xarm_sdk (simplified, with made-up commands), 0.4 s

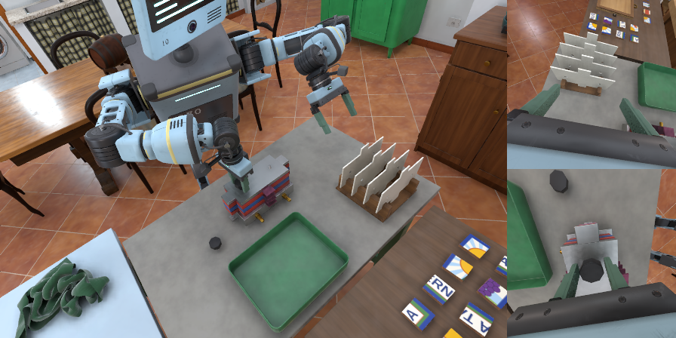R 500 1 136, 0 0 -100, -94 -34 0, 45. L 504 362 232, 63 16 -76, 25 -97 1, 110. Base. Camera 1068 -92 810, -66 17 -73, 39 91 -14
right.set_servo_cartesian([500.1, 1.4, 136.4, -179.9, 0.3, -69.9])
right.set_gripper_position(351)
left.set_servo_cartesian([503.8, 361.7, 231.8, 179.6, -40.5, 14.7])
left.set_gripper_position(850)
base.move(0.0, 0.0, 0.0)

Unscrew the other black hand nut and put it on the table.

right.set_servo_cartesian([500.1, 1.4, 136.4, -179.9, 0.2, -73.6])
right.set_gripper_position(218)
left.set_servo_cartesian([503.7, 361.7, 231.7, 179.5, -40.6, 14.7])
base.move(-0.1, 0.0, 0.0)
